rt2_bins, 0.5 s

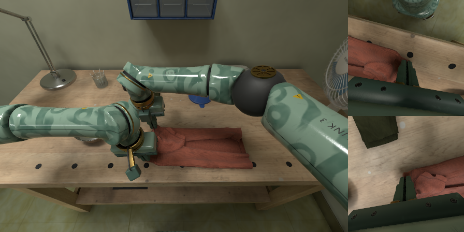R 477 76 926, 2 -13 -99, 0 -99 13, 3. L 351 90 926, 10 -13 -99, 0 99 -13, 2. Base. Head 0 50. Camera 140 0 1379, 64 0 -77, 0 -100 0

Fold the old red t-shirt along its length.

0 128 111 148 128 128 128 255 127 110 148 128 128 128 255 128 128 128 128 128
